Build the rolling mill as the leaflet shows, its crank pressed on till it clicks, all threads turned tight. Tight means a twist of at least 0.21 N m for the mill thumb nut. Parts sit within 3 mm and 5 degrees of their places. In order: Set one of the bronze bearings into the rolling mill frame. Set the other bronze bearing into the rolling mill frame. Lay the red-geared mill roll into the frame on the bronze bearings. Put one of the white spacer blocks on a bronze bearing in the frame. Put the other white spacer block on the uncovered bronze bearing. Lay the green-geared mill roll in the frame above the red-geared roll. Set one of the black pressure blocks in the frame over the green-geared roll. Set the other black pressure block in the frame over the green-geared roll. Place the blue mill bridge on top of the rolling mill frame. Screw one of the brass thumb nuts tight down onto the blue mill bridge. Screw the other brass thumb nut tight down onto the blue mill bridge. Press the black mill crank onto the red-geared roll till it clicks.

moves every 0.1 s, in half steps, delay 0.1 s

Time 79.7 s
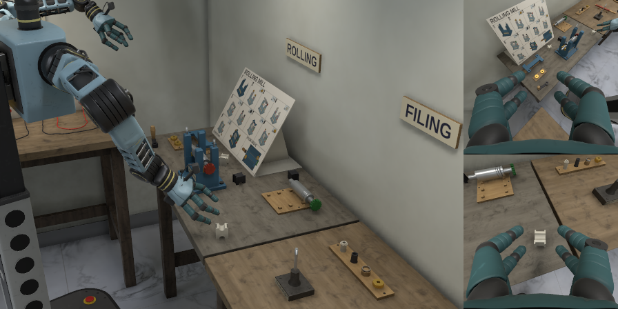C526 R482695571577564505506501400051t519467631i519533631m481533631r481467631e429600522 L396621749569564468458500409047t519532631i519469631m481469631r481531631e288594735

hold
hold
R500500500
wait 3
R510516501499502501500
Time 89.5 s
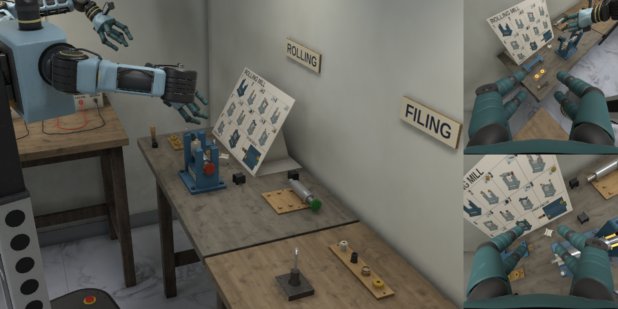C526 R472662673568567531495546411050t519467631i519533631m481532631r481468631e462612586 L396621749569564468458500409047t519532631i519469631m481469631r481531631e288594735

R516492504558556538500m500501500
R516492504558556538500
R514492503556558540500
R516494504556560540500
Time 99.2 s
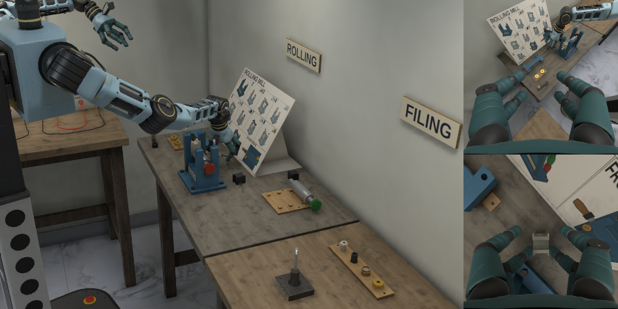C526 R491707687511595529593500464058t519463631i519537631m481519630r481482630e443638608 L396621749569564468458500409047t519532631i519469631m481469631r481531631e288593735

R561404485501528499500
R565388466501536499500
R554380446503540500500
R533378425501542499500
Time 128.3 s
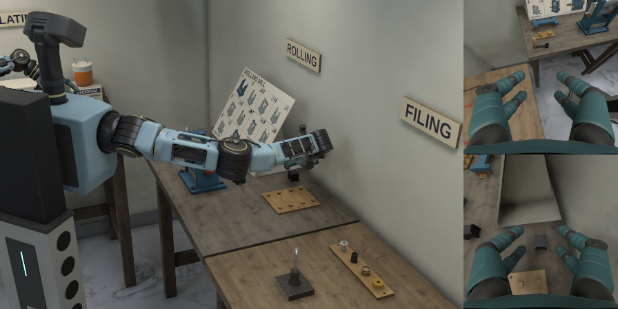C526 R551700652481564574597500525050t519467631i519533631m481533631r481467631e497656570 L348666726576564507509500400047t519532631i519469631m481469631r481531631e262639661

R491548528
R493542524
R494528514
hold
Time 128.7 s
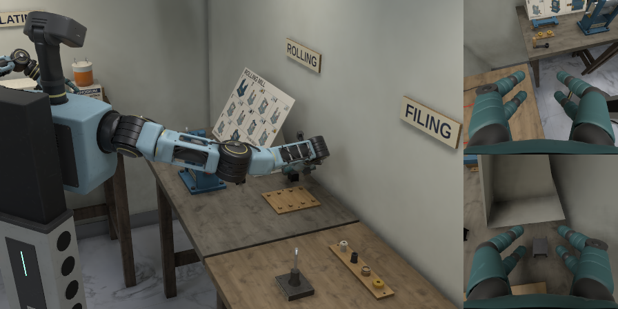C526 R550707656481564574597500525050t519467631i519533631m481533631r481467631e497660574 L348666726576564507509500400047t519532631i519469631m481469631r481531631e262639660

hold
R497500500
R497500500500498500500
hold
hold
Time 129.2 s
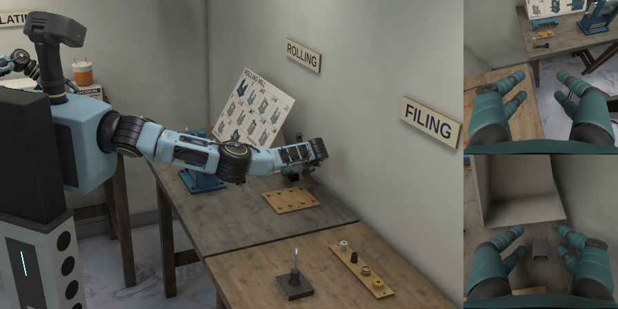C526 R550708656481564574597500525050t519467631i519533631m481533631r481467631e497660575 L348666726576564507509500400047t519532631i519469631m481469631r481531631e262639660

hold
Rt500496500i500504500m500492500r500507500
Rm500488502r500511502
Rm500478495r500522495
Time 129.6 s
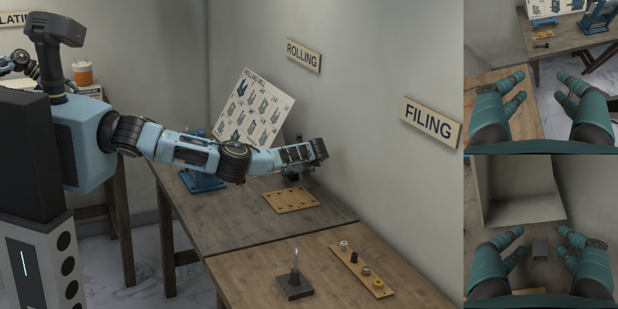C526 R550708657481564574597500525053t519465631i519534631m481530631r481470631e497660575 L348666726576564507509500400047t519532631i519469631m481469631r481531631e262639660

Rm500478494r500522494
Rm500478492r500521492
Rm500479491r500521491
hold
hold
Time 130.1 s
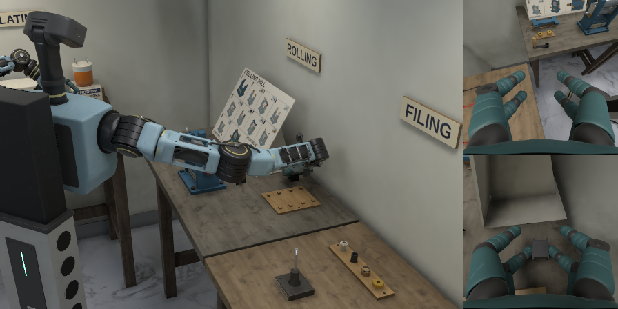C526 R550708657481564574597500525057t519463631i519537631m481518630r481481630e497661575 L348666726576564507509500400047t519532631i519469631m481469631r481531631e262639660

hold
hold
R499496499
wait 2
R496476496
R490456493
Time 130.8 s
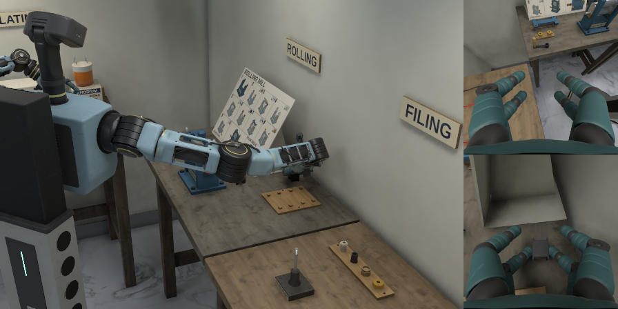C526 R550707657481564574597500525057t519463631i519537631m481518630r481481630e497660575 L348666726576564507509500400047t519532631i519469631m481469631r481531631e262639660

R468448484
R441452477
R429464474
R434476476
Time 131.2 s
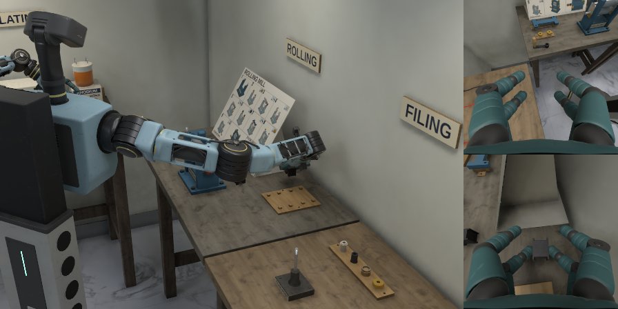C526 R544700654482565574597499525057t519463631i519537631m481518630r481481630e496653564 L348666726576564507509500400047t519532631i519469631m481469631r481531631e262639660

R453486484
hold
hold
R496498496
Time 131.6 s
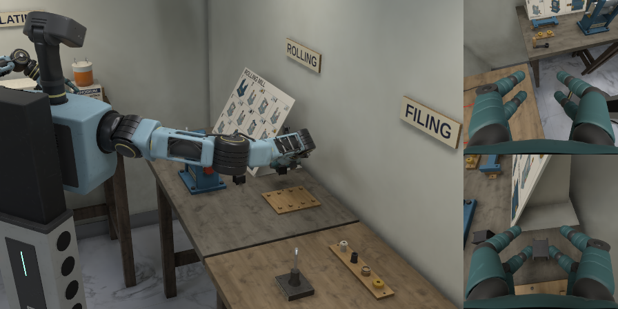C526 R539699652481564574597499525058t519463631i519537631m481518630r481481630e496647559 L348666727576564507509500400047t519532631i519469631m481469631r481531631e262639661

hold
hold
hold
R499492499 L499494499
R499480499e500484500 L499482499e501484501
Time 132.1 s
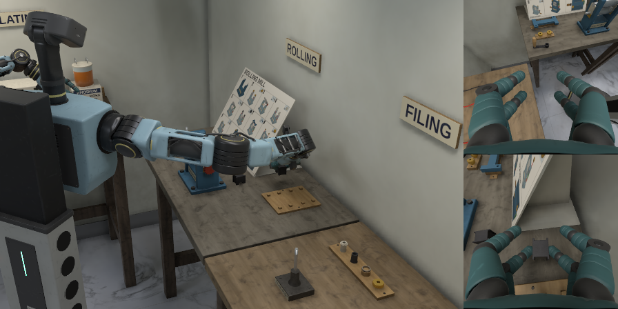C526 R539699652481564574597500525058t519463631i519537631m481518630r481481630e496647559 L348666726576564507509500400047t519532631i519469631m481469631r481531631e262639661

R499466499e500468500 L499468499e501468501
R499450499e500452500 L497452497e500452500
R497438497e500444500 L497440497e501446501
R499428499e500440500 L497430497e500446503
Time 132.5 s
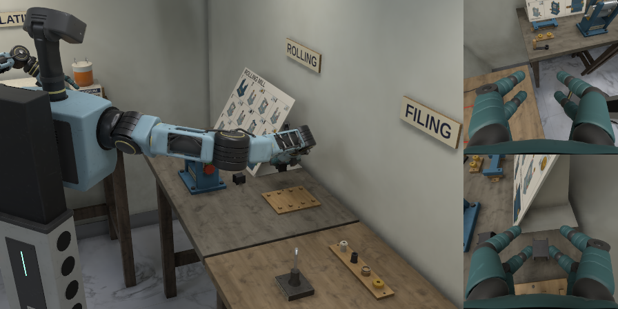C526 R539694652481564574597500525058t519463631i519537631m481518630r481481630e496641559 L348661726576564507509500400047t519532631i519469631m481469631r481531631e262633660

R497430497e500440500 L499432499e501444504
R499434499e500442500 L499436499e500444503
R499438499e500442500 L499440499e501442501
R499438499e500442500 L499440499e501442501
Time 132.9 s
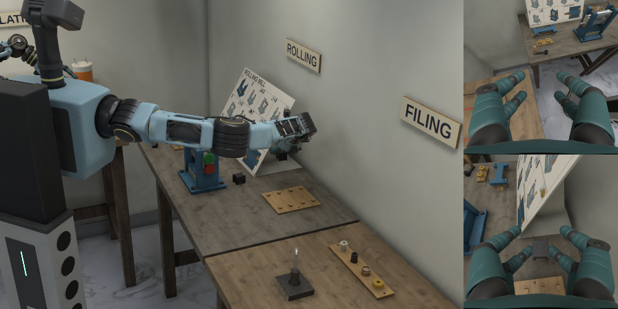C526 R539683652481564574597500525058t519463631i519537631m481518630r481481630e496632559 L348651726576564507509500400047t519532631i519469631m481469631r481531631e262624661

R499438499e500442500 L499440499e501442501
R497440497e500444500 L497442500e501442501
R497444497e500446500 L496446499e501446501
R497444497e500448500 L496446499e501448501
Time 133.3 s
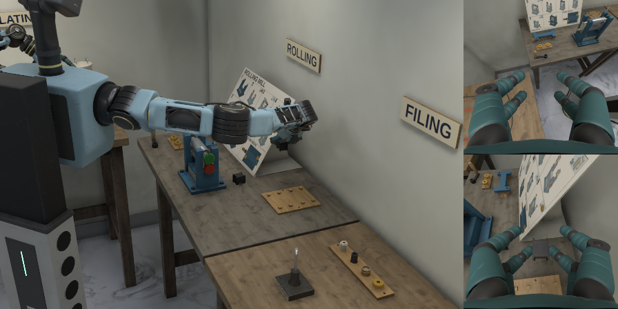C526 R539674652481564574597500525058t519463631i519537631m481518630r481481630e496623558 L348642726576564507509500400047t519532631i519469631m481469631r481531631e262615661

R499446499e501450501 L497448497e501450501
R499446499e501450501 L499448499e501450501
R499446499e501450501 L499448499e501450501
R499448499e501450501 L499450499e501450501
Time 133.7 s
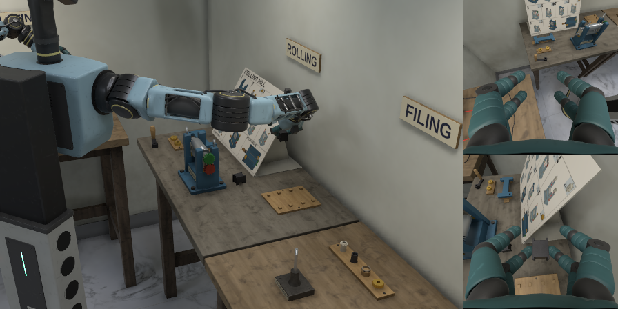C526 R539666652481564574597500525058t519463631i519537631m481518630r481481630e496615558 L348634726576564507509500400047t519532631i519469631m481469631r481531631e262607661

R499446499e500450500 L497448497e501450501
R497448497e500450500 L497450497e501452501
R497450497e500452500 L497450497e501452501
R497458497e500456503 L499458499e501454501
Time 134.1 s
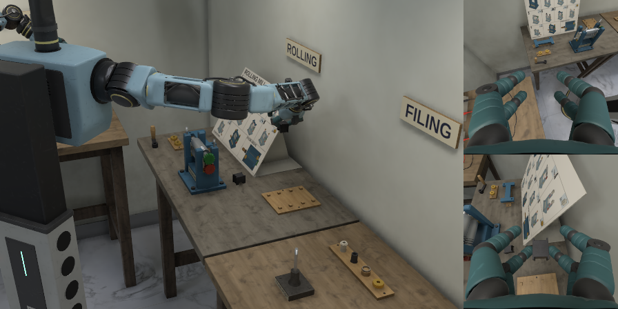C526 R539658652481564574597500525058t519463631i519537631m481518630r481481630e496607558 L348626726576564507509500400047t519532631i519469631m481469631r481531631e262599661

R499468499e501464504 L499470499e500458500
R499482499
hold
hold
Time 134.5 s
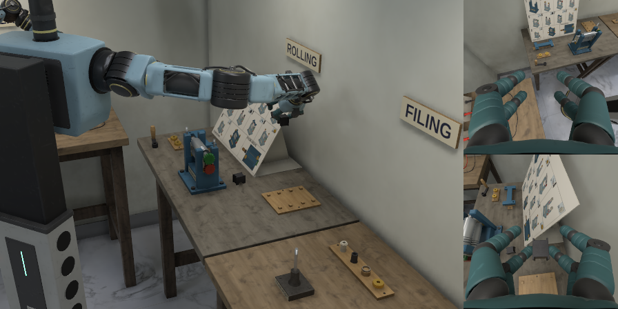C526 R539654652481564574597500525058t519463631i519537631m481518630r481481630e496602559 L348621727576564507509500400047t519532631i519469631m481469631r481531631e262594661

hold
hold
B500501496
B499502488
B499503477
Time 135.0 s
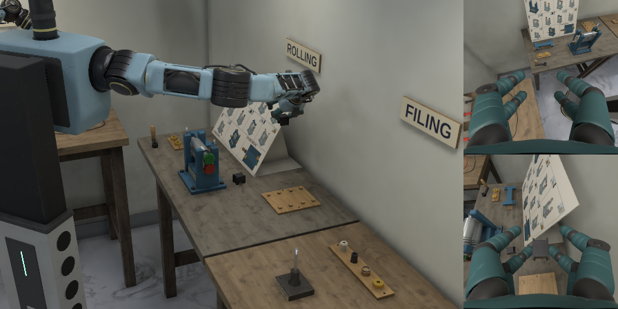C526 R539654651481564574597500525058t519463631i519537631m481518630r481481630e495602557 L349621727576564506508500400047t519532631i519469631m481469631r481531631e263593662

B498503467
B498504458
B497506449
B497507441
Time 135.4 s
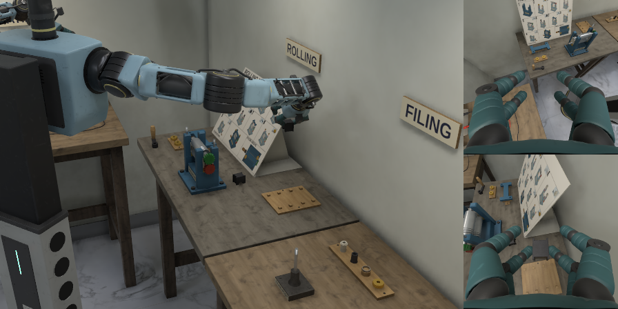C526 R543654633489564576599500515058t519463631i519537631m481518630r481481630e488602543 L361621728577564498498500400047t519532631i519469631m481469631r481531631e270593674

B497508434
B497508429
B497509424
B496510420
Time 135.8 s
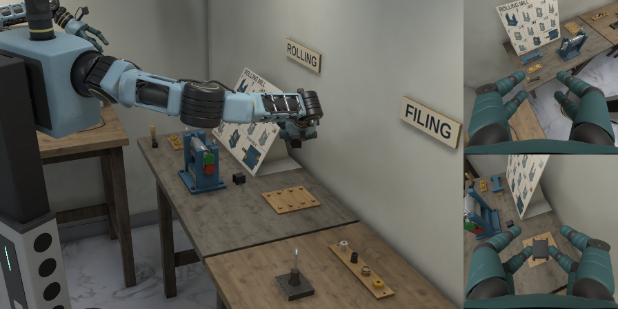C526 R544654599504564576600500495058t519463631i519537631m481518630r481481630e473602520 L385621727575564483478500402047t519532631i519469631m481469631r481531631e285594693

B496510417
B496510416
B496510416
B496510416
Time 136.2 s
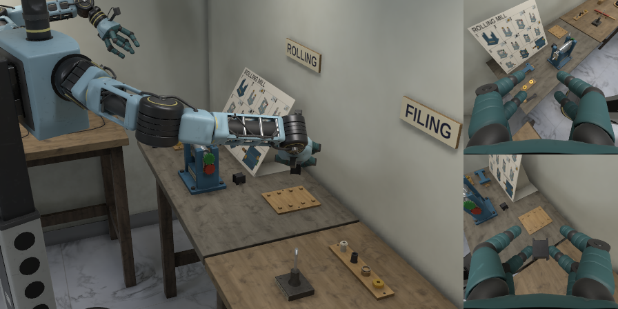C526 R537654558522564573596500472058t519463631i519537631m481518630r481481630e449602498 L413621720569564466456500410047t519532631i519469631m481469631r481531631e308594710

B496509419
B497509423
B497509428
B497508433
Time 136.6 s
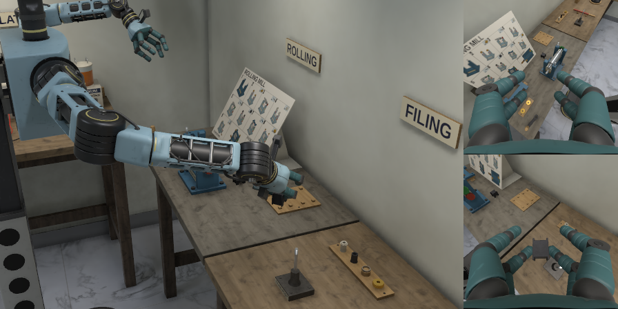C526 R521654520538564566587500450058t519463631i519537631m481518630r481481630e422602483 L438621707559564451436500423047t519532631i519469631m481469631r481531631e333594722

B497507440
B497506447
B498505456
B498504465
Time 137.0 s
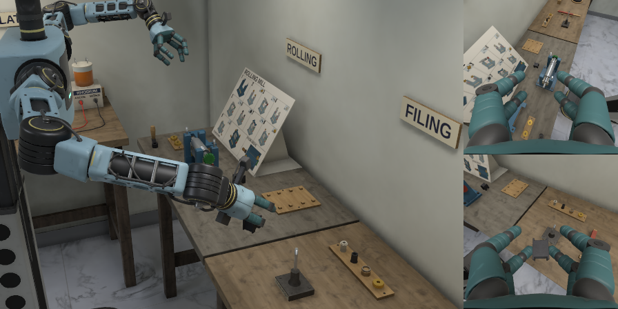C526 R504654496549564559577500436058t519463631i519537631m481518630r481481630e402602476 L454621694550564442424500435047t519532631i519469631m481469631r481531631e351594726

B499503475
B499502485
hold
hold
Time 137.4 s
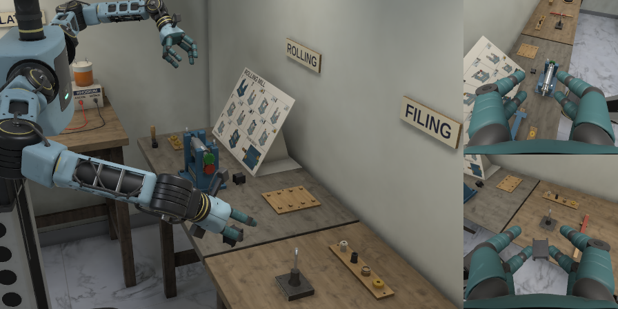C526 R497654488553564556573500432058t519463631i519537631m481518630r481481630e395602475 L459621688546564439420500440047t519532631i519469631m481469631r481531631e357594727

hold
hold
R493498530500502500500
R488498562500506500500
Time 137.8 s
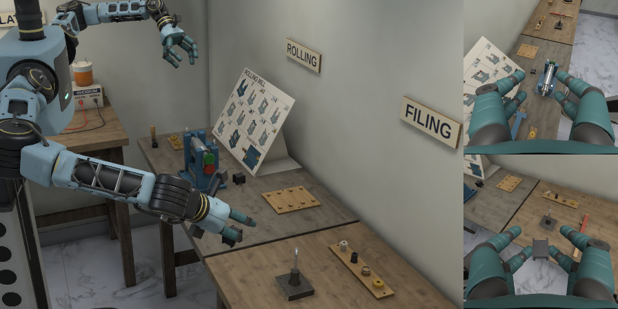C526 R497654488553564556573500431058t519463631i519537631m481518630r481481630e395602475 L459621688546564439420500440047t519532631i519469631m481469631r481531631e357593727

R483498602501508499500
R478498629501510499500
R477496644501512499500
R475496651501512499500
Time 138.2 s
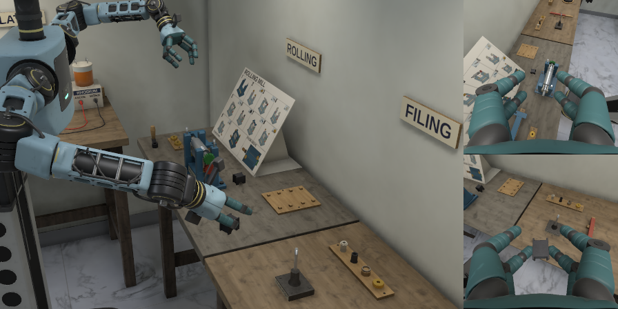C526 R495654505556564553569499428058t519463631i519537631m481518630r481481630e391597474 L459621689546564439420500440047t519532631i519469631m481469631r481531631e357593727

R475494654501512499500
R474492655501512499500
R474492655503512497500
R474490658503512497500
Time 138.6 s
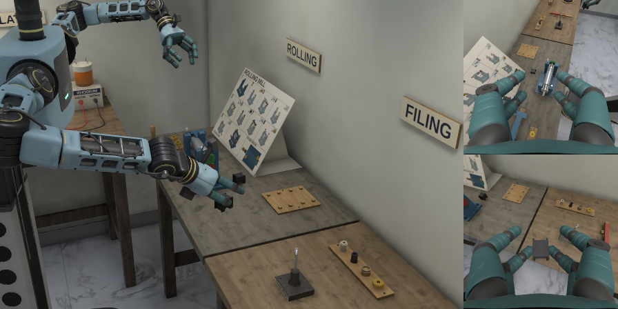C526 R492654529559565548564499423058t519463631i519537631m481518630r481481630e391597474 L459621689546564439420500440047t519532631i519469631m481469631r481531631e357594727

R475488657504512496500
R477488655504514496500
R480488653504514496500
R480488650501516496500
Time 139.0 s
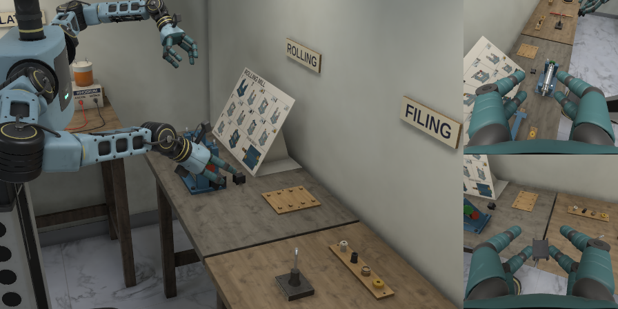C526 R488653554563563545559499419058t519463631i519537631m481518630r481481630e399608476 L459621689546564439420500440047t519532631i519469631m481469631r481531631e357594727

R480490650501516496500e585620568
R480490650501516496500e590618588
R478490651503514497500e591610606
R477492653503514497500e589602623
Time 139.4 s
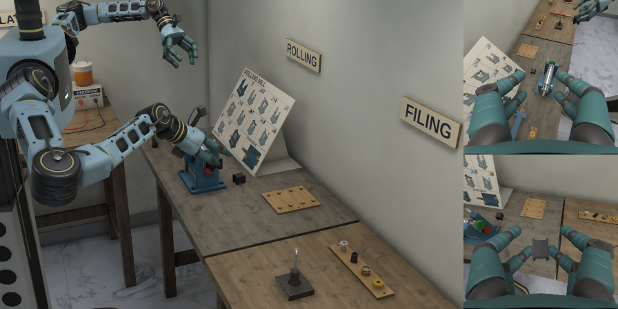C526 R485652577567562540552499415058t519463631i519537631m481518630r481481630e412627488 L459621689546564439420500440047t519532631i519469631m481469631r481531631e357593727

R475494654503512497500e581590639
R475496654503512497500e574576652
R475498654503512497500e564560659
R474502653501512499500e553546661
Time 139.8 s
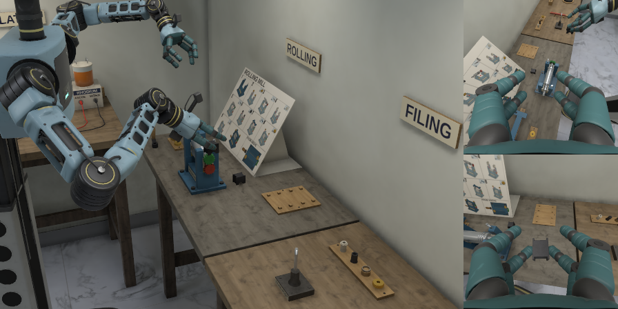C526 R483652601570561536546499411058t519463631i519537631m481518630r481481630e424640510 L459621689546564439420500440047t519532631i519469631m481469631r481531631e357593727

R474506653501512499500e540532663
R473510651501512499500e528522661
R474522644501512499500e515514651
R475532631501512499500e502510636
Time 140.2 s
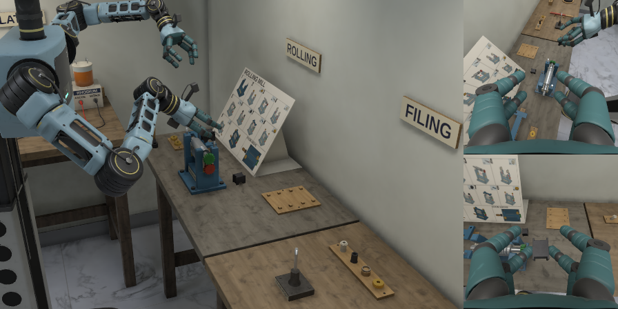C526 R479654625573561531539499408058t519463631i519537631m481518630r481481630e430645535 L459621689546564439420500440047t519532631i519469631m481469631r481531631e357593727

R481544600501508499500e491508602
R487548569501506499500e486510568
R491540537e489508534
hold
